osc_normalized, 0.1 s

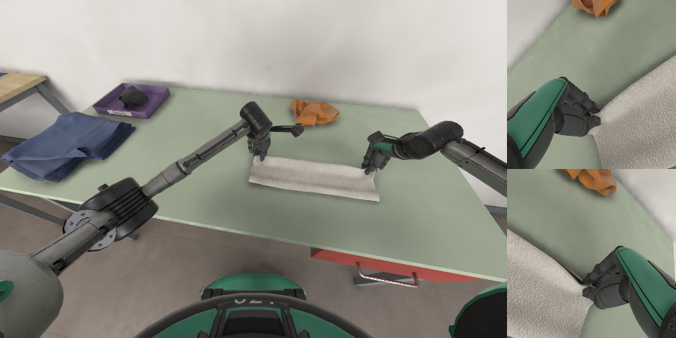R 478 -381 835, -14 3 -99, 98 -16 -14, 0, tips 14 36 124, 22 49 125, 2 50 126, -12 47 122, -28 49 109. L 533 -32 837, -14 3 -99, -97 17 15, 0, tips 16 -39 125, 21 -54 126, 2 -49 126, -13 -47 122, -28 -49 109. Base. Head 0 46. Camera 134 0 1288, 60 0 -80, 0 -100 0

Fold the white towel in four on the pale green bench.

[-0.030, 0.002, 0.048, -0.007, -0.032, 0.000, 1.00, 0.000, 0.000, 0.000, 0.000, 0.000, 0.000, 0.000, 0.000, 0.000, 0.000, 0.000, 0.000, 0.000, 0.000, 0.000, -0.025, 0.004, 0.045, -0.007, -0.032, 0.000, 1.00, 0.000, 0.000, 0.000, 0.000, 0.000, 0.000, 0.000, 0.000, 0.000, 0.000, 0.000, 0.000, 0.000, 0.000, 0.000, 0.000, 0.000, 0.000, 0.000, 0.000]
